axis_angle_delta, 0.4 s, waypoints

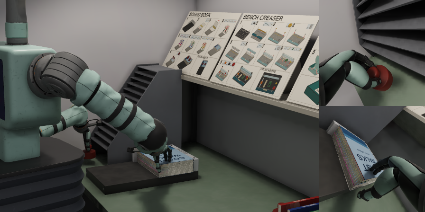R 541 2 907, 31 15 -94, 84 41 35, 56, tips 13 5 105, 18 74 105, 3 73 105. L 446 404 893, 12 -7 -99, -49 -87 0, 18, tips 12 -23 104, 18 -55 105, 3 -52 104. Base. Camera -561 -1433 1507, 59 78 -20, 80 -60 0

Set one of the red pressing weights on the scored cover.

right position: 0.0 0.0 -0.1; rotation: 0.14 0.98 0.16 0.3; gripper: 5.7; thumb: 0.0 0.0 0.0; index: -0.1 -0.1 -0.1; middle: 0.0 0.0 0.1
left position: -0.9 -3.1 7.3; rotation: 0.03 0.07 -1.00 4.4; gripper: 0.4; thumb: 0.2 -1.6 -0.5; index: -0.1 1.0 -0.3; middle: 0.0 0.5 -0.2
base: 0.0 0.0 0.0
